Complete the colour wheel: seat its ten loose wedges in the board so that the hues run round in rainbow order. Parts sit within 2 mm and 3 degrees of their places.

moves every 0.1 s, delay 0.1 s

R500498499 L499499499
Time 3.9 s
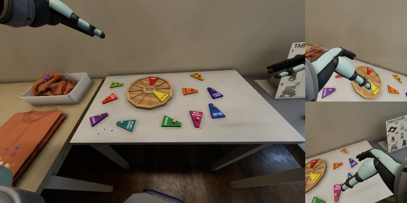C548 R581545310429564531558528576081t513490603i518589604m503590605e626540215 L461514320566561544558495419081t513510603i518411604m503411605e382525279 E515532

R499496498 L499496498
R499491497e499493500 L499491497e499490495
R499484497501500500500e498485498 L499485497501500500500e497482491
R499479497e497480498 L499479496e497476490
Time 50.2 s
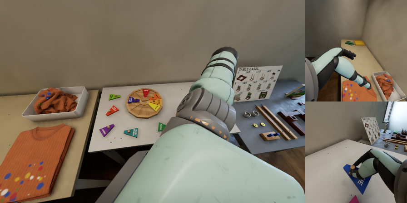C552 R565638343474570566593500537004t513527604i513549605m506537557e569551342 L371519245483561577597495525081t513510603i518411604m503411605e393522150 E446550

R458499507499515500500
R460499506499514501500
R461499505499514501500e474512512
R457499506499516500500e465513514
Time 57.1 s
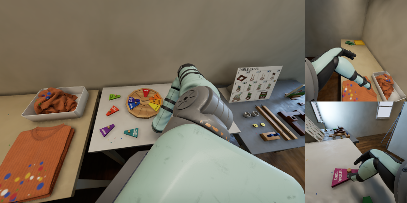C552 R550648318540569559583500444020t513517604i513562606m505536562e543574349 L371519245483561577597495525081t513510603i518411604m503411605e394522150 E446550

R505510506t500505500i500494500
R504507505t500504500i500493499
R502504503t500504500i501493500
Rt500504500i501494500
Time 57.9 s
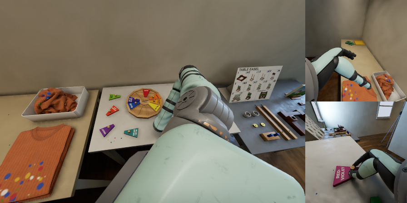C552 R552653321540570559583500444005t513526605i514550606m505537562e545575348 L371519245483561577597495525081t513510603i518411604m503411605e394522150 E446550

Rt500506498i500494497m500500497
R501497500
R501487499t500509498i501492498m500500497
R499475500m500500497
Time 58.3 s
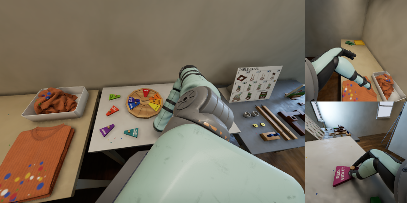C552 R552653321540570559583500444004t513526604i513548605m505537560e545575348 L371519245483561577597495525081t513510603i518411604m503411605e393522150 E446550

R494467504500499500500t501508498
R488466510501497499500
R478477519502495499500m500500498
R470490527502493500500
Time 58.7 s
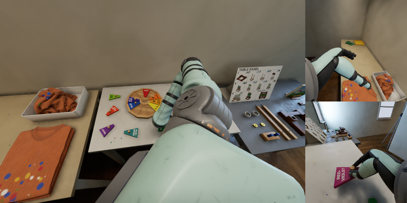C552 R549640323539570560584500445004t512526605i513548606m505537557e545565351 L371519245483561577597495525081t513510603i518411604m503411605e393522150 E446550

R464497532502492500500
R461499534502492500500
R460499534503491500500
R460499534503491500500e481501502
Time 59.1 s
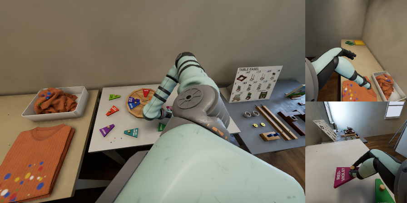C552 R533638337532568566589501455004t512526605i513548606m505537556e537562353 L371519245483561577597495525081t513510603i518411604m503411605e394522150 E446550

R460499534502491501500
R461499534502491501500
R460499534503491501500
R460499534503490501500
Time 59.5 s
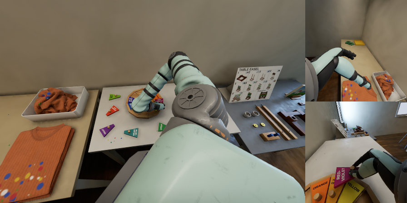C552 R515638353523566571594503467004t512526605i513548606m505537556e528562353 L371519245483561577597495525081t513510603i518411604m503411605e394522150 E446550

R460499535502490501500
R461499535502491501500
R461499534503491501500
R462500533503491502500e488516495
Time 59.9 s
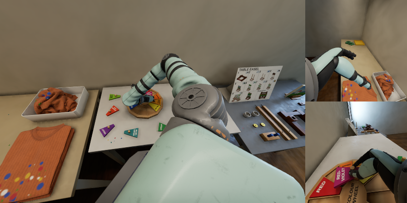C552 R497638369514564576598504479004t512526605i513548606m505537556e521565353 L371519245483561577597495525081t513510603i518411604m503411605e394522150 E446550

R468505528502492502500
R476510522501493501500
R485511513501495501500
R493509505501497501500
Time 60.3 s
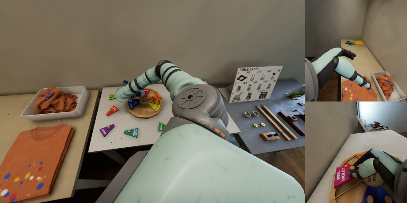C552 R483641382505562578599505490004t512526605i513548606m505537556e515572350 L371519245483561577597495525081t513510603i518411604m503411605e394522150 E446550

R499505501
R501501499
hold
R501499499
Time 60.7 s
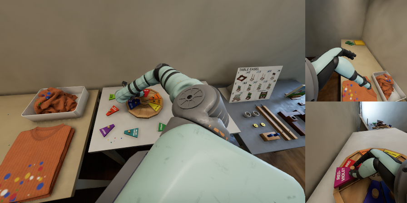C552 R481643384502561579600506492004t512526605i513548606m505537556e514575349 L371519245483561577597495525081t513510603i518411604m503411605e394522150 E446550

R501500500501500500500
R502504499505501501500
R502509498508502502500
R502508498506502502500
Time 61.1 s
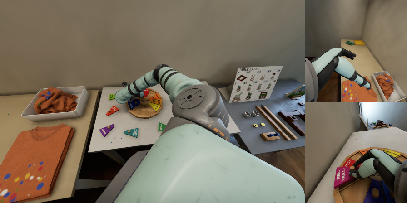C552 R481645384502559581599507492004t512526605i513548606m505537556e513576348 L371519245483561577597495525081t513510603i518411604m503411605e394522150 E446550

R502504498
R502501497499500500500
R503500496498500499500
R502500497495500498500
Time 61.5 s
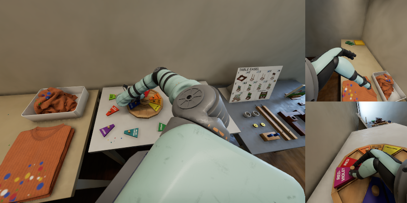C552 R481647383503555583599509491004t512526605i513548606m505537556e512578347 L371519245483561577597495525081t513510603i518411604m503411605e394522150 E446550

R501500499493500497500
R500501501493500496500
R500501502494500497500
R500500501
